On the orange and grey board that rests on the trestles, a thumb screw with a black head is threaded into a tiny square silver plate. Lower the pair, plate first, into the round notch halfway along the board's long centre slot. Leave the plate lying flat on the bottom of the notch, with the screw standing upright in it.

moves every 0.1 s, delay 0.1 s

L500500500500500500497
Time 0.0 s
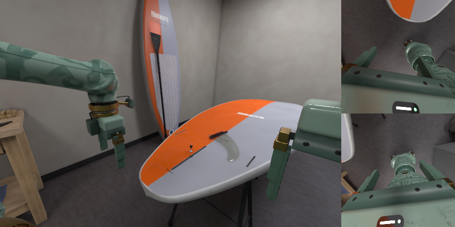C518 R541542275500600500571500430110e583501218 L453560333500600500571500430110e401493285

L505500505e499505510
L514501514501500499496e498512525
L523503525502500498500e500519539
L530505533503500497496e509518544
R500499499 L534506536504500496500e518512540
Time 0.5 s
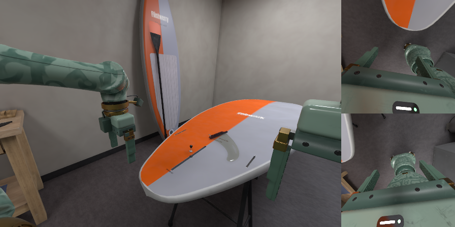C518 R542542275500600500571500430110e584501218 L462561343502600503571500430100e403499300

L536505537504500496497
L535505537504500496500
L535506537504500496497
L535507538504500496500
L535507538504500496496
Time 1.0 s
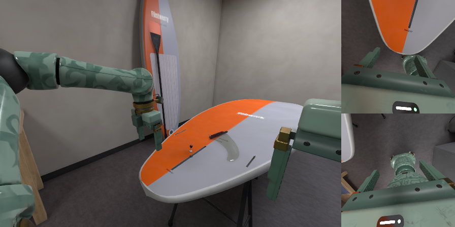C518 R542542275500600500571500430110e583501217 L480564363508599508571500430094e418501316

L535507537504500496500e531510524
L535508537505500496497e529516525
L535509538505500496500e530519525
L535510538504500496497e532521523
L535512537504501496500e533524521
